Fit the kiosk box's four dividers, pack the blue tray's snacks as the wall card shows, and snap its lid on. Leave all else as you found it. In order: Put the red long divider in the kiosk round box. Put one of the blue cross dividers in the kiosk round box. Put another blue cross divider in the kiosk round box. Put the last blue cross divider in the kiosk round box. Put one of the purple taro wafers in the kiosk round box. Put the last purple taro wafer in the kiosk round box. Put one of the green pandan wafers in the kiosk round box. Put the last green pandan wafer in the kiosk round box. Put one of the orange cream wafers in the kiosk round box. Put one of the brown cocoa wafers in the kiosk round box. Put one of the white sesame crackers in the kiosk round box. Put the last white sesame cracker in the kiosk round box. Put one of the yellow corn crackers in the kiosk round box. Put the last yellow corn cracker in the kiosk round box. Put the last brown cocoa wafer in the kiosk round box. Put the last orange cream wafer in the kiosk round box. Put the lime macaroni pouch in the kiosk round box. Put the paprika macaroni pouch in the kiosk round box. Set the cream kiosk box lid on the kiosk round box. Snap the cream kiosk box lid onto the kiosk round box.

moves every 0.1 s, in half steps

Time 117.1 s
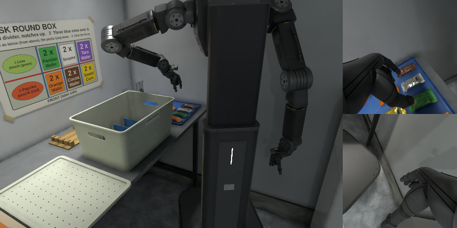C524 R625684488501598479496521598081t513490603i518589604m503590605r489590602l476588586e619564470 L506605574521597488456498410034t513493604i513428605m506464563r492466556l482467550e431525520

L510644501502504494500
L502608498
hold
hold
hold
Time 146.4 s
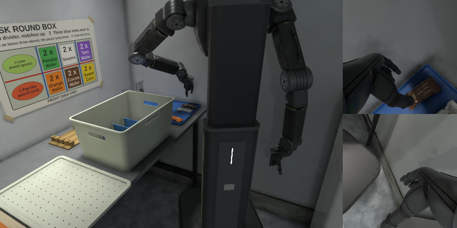C524 R625684488501598479496521598081t513490603i518589604m503590605r489590602l476588586e619564470 L524622606500600500448500414034t513493604i513429605m506463563r491466556l482467550e454546550

L500506498
L498544498500498500500e516516499
L498584498e534536496
L500604498e544548495
L502600498e544548493
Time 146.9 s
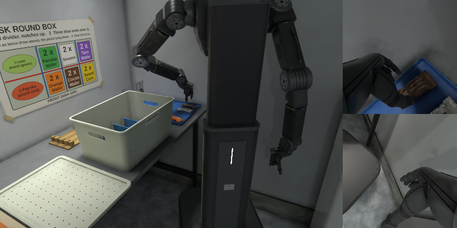C524 R625684489501598479496521598081t513490603i518589604m503590605r489590602l476588586e619564470 L523634606500600499449499414034t513493604i513429605m506463563r491466556l482467550e458550550

L502578498e538540494
L500558498e530530494
L500536498e520518495
Le510510497
hold
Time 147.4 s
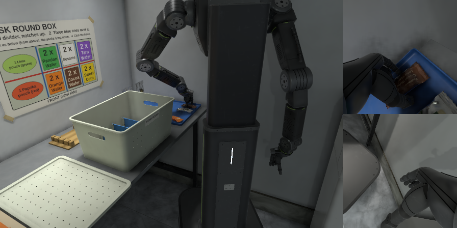C524 R625684488501598479496521598081t513490603i518589604m503590605r489590602l476588586e619564470 L523643606500600500449500414034t513493604i513429605m506463563r491466556l482467550e463555549

Lt500496500i500503500
L500502498500498500500t500491500i500509500
Lt500487500i500513500
Lt500488500i500512500
Lt500499500i500501500
L500502500t500496499i500503499m500500498r500500498l500500498
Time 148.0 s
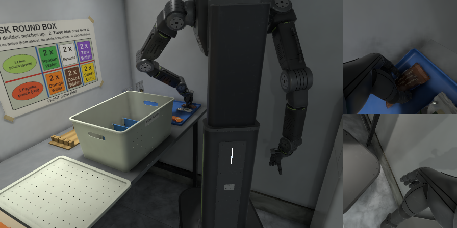C524 R625684488501598479496521598081t513490603i518589604m503590605r489590602l476588586e619564470 L523643606500600500450500413020t513484605i513439605m506463563r491466556l482467550e463556549

Lt500495499i500504499m500500497
Lr500500497
L500498500m500500497l501500498
L500484500r500500498
L500466500m500500498r500499498
L500438500t500497500i500502500l500499499
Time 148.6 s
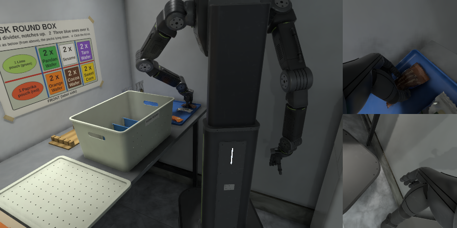C524 R625684488501598479496521598081t513490603i518589604m503590605r489590602l476588586e619564470 L523642606500600500450500414014t513480604i512443604m506463558r492466552l482467547e462555549

L500422498
L502436498i500503500
L500460498t500498500
Lt500497500i501503500
Li501503500
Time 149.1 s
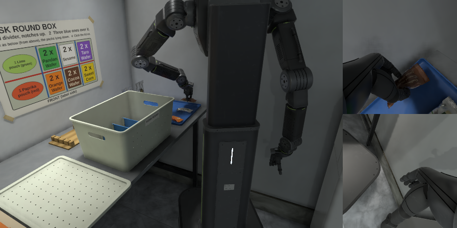C524 R625684488501598479496521598081t513490603i518589604m503590605r489590602l476588586e619564470 L523631606500600500450500413012t513478604i513444605m506463557r492465551l482466546e457550549

Lt500497500
Lt500497499i500504499
hold
L502474500t500499500i500502500e491482509
L502430500i500500501m500500501r500501501l500500501
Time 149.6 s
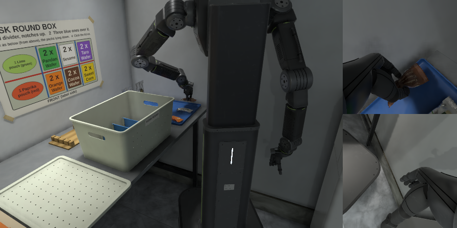C524 R625684488501598479496521598081t513490603i518589604m503590605r489590602l476588586e619564470 L523630606500600500450500413008t513476604i513447605m506463557r492465551l482466546e457550549

L500386500498498500500m500500502
L498360500496498498500i500501500r500501502l500501501
L496350496494496498500l501501501
L489346491494496496500m500500501
L473354478494494496500r500500501l500500501e445420487
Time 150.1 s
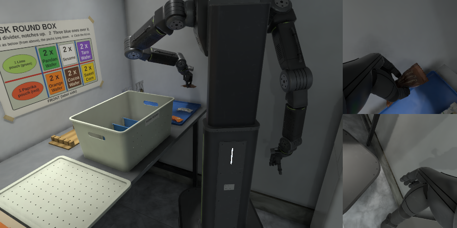C524 R625684488501598479496521598081t513490603i518589604m503590605r489590602l476588586e619564470 L523605606501600498452499412009t513477604i513446605m506463559r492466553l482467548e449538551

L449366461492494497500m499500501l500500501
L424390445492494497500
L405418428492494497500m500500501
L391448417492494497500
L382472409492494497500m500500501
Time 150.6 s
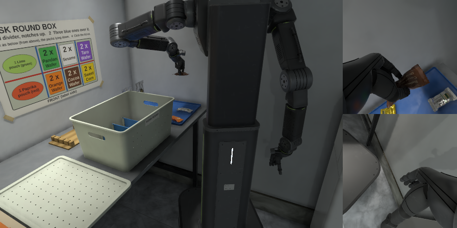C524 R625684488501598479496521598081t513490603i518589604m503590605r489590602l476588586e619564470 L509585595504600494455496411009t513477604i513446605m505464561r492466554l482467549e435522538

L378488407492494497500r500500501
L378496405492494497500
L380498403494494496500
L385498397494494496500
L395498388494494496500
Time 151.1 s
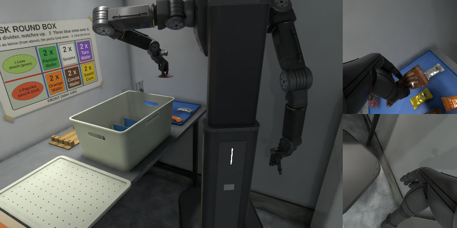C524 R625684488501598479496521598081t513490603i518589604m503590605r489590602l476588586e619564470 L485583577507599490459494409009t513477604i513446605m505464561r492466555l482467549e427504512

L408498380492494497500e517400387
L426500368492494497500e526398400
L441500361494494496500e535398416
L459500354494494496500
L475500351494494496500
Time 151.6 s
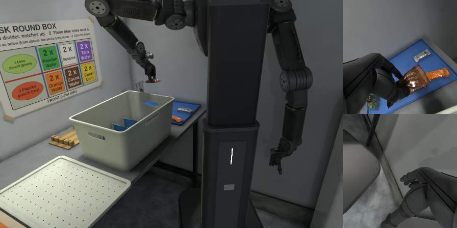C524 R625684488501598479497521598081t513490603i518589604m503590605r489590602l476588586e619564470 L470583551510599486462491408009t513477604i513446605m505464561r492466555l482467549e432484492

L486500349492494497500
L494500348492494497500
L498500348492494497500
L500500348494494496500
L500500346494494496500
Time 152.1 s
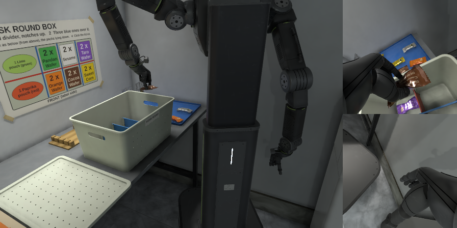C524 R625684488501598479496521598081t513490603i518589604m503590605r489590602l476588586e619564470 L467583521513598483466489407009t513477604i513446605m505464561r492466555l482467549e439468489

L500500344492494497500
L500498370
L503498416494498496500
hold
L503500486
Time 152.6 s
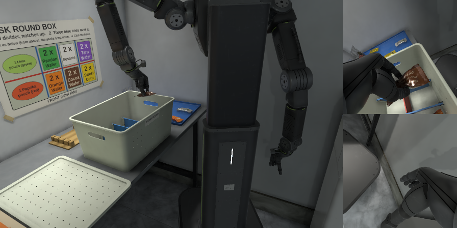C524 R625684488501598479496521598081t513490603i518589604m503590605r489590602l476588586e619564470 L467583499515597481469487406009t513477604i513446605m505464561r492466555l482467549e440465490

hold
L502500500
hold
hold
L502500504
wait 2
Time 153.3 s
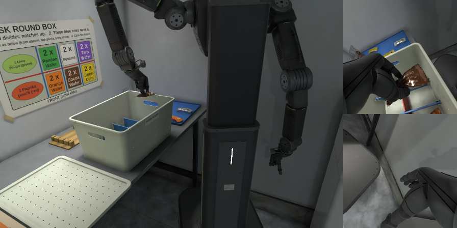C524 R625684488501598479496521598081t513490603i518589604m503590605r489590602l476588586e619564470 L467583498515597480468486406009t513477604i513446605m505464561r492466555l482467549e440465490

hold
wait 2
L502542502
L502586502
L502624504
L500636504e447648517
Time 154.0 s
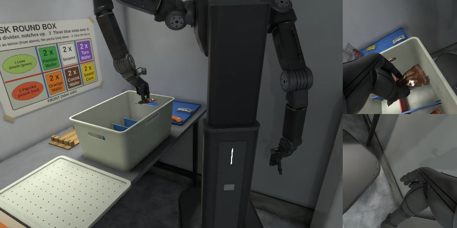C524 R625684488501598479496521598081t513490603i518589604m503590605r489590602l476588586e619564470 L467593498516597481469486406009t513477604i513446605m505464561r492466555l482467549e436476487

L500638504e444656572
L498636504e451664617
L498630504
L498618502
L500600502e507622572
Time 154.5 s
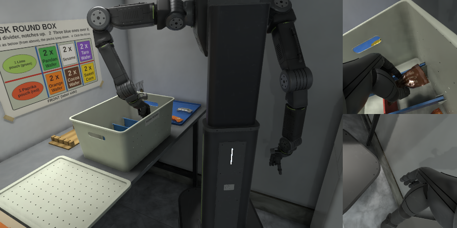C524 R625684488501598479496521598081t513490603i518589604m503590605r489590602l476588586e619564470 L467620499517597481468487406009t513477604i513446605m505464561r492466555l482467549e428508506

L500584502e513596545
L500574502e516578525
L498566502e517568515
L500548502t500501500i500499500l500500501e512546507
L500526502t500504500i500495500m500500501
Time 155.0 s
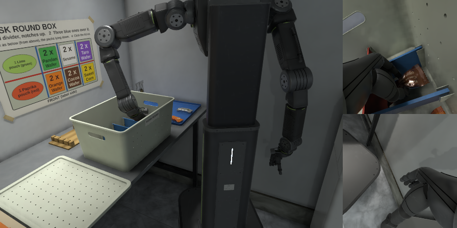C524 R625684488501598479496521598081t513490603i518589604m503590605r489590602l476588586e619564470 L466635499516597481468486406009t513477604i513446605m505464561r492466555l482467549e430524512

Lt500505500i500493500r500500501
hold
Lt500503500
Li499497500
Lt500501500
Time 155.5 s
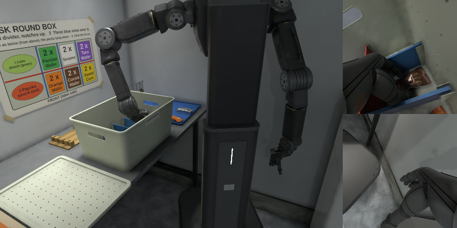C524 R625684488501598479496521598081t513490603i518589604m503590605r489590602l476588586e619564470 L466637499516597480468486406017t512482604i513440605m505464562r492466556l482467550e431525512

Li499497500
hold
hold
L502478502t500498500i500501500
L502454502t500496500i500503500m500500499r500500499l500500499
